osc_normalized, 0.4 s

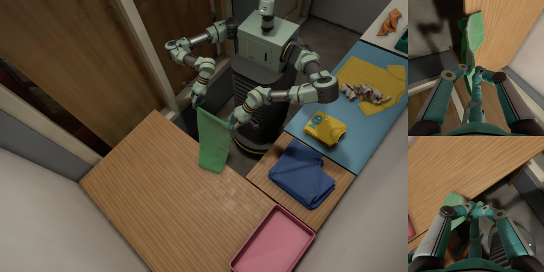R 522 -140 1053, 58 -10 -81, -78 -37 -51, 2, tips 0 -9 147, -3 6 143, -10 1 149. L 521 119 1055, 50 -32 -81, 81 50 30, 0, tips 0 4 148, 10 -7 148, -6 -3 147. Base. Camera 985 551 2204, -26 -40 -88, -62 76 -16

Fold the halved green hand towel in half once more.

[0.030, 0.012, -0.014, -0.002, 0.005, 0.000, 0.46, 0.000, 0.000, 0.000, 0.000, 0.000, 0.000, 0.000, 0.000, 0.000, 0.030, 0.010, -0.018, -0.002, 0.008, 0.000, 0.39, 0.000, 0.000, 0.000, 0.000, 0.000, 0.000, 0.000, 0.000, 0.000, -0.179, 0.029, -0.086]
